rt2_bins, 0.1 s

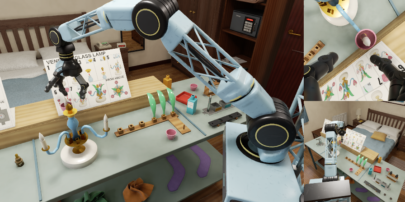R 887 -128 1110, 1 3 -100, 100 -2 0, 71, tips 0 -48 176, 30 124 158, 0 46 178, -30 122 160. Base. Camera 283 652 1651, 22 -81 -54, -96 -27 1

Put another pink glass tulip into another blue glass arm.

0 114 110 130 128 128 132 136 128 128 128 128 128 128 128 128 128 128 128 128 128 128 128
